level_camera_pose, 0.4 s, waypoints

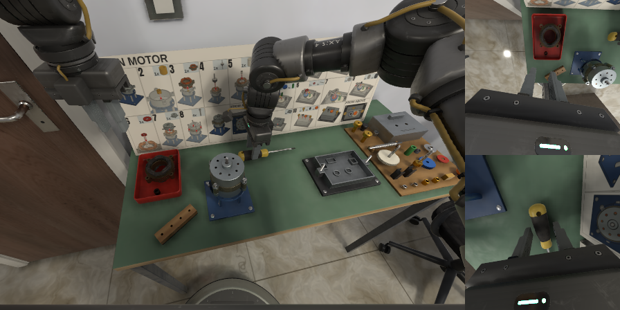R 64 472 417, -5 100 -1, -24 0 97, 42. L -235 258 293, 0 100 0, 100 0 0, 26. Base. Head 0 50. Camera 510, 0 77 64, 100 0 0
R516618354495600499476500597042 L441564323500600500600500500026 B500500500 E500500

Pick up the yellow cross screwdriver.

R516623354495600499476500597042 L441565323 B500500499
